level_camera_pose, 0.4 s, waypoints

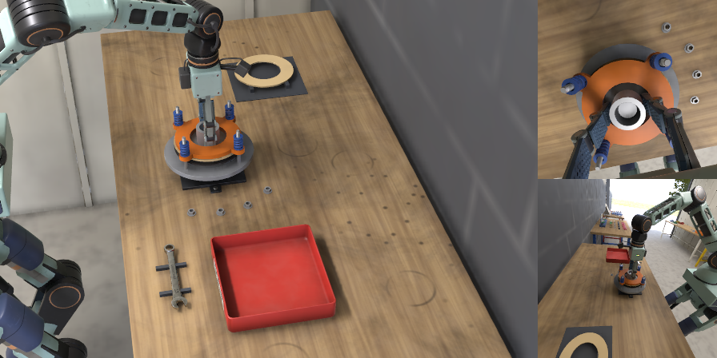R -140 1137 1566, 0 100 0, 20 0 -98, 63. Base. Camera 1231, 0 63 78, 100 1 0
R465784641500600500520500402063 B500500500

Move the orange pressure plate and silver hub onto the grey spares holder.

R465785641500600500520501402089
